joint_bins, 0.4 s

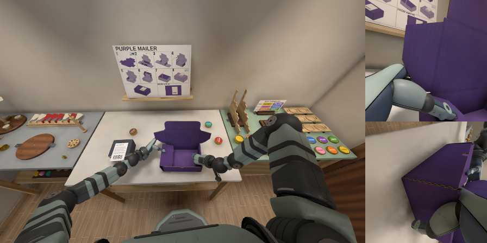R joints 96 29 17 116 -27 38 -137, 439 -149 20, 58 -23 -78, 22 97 -12, 24, tips 12 21 104, 17 58 105, 3 57 105, -11 57 103. L joints 41 42 100 82 -12 -16 -63, 526 53 80, 4 -92 -39, -95 8 -29, 81, tips 26 6 103, 18 -89 104, 3 -90 105, -11 -90 102. Torso joints 775. Base. Camera 126 -6 727, 66 -8 -75, -11 -99 0

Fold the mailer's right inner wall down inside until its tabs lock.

139 116 134 135 174 147 151 108 128 126 128 128 128 128 128 129 128 128 129 128 128 128 128 128 128 128 128 255 128 128 128 128 128 128 128 128 128 128 128 128 128 128 128 128
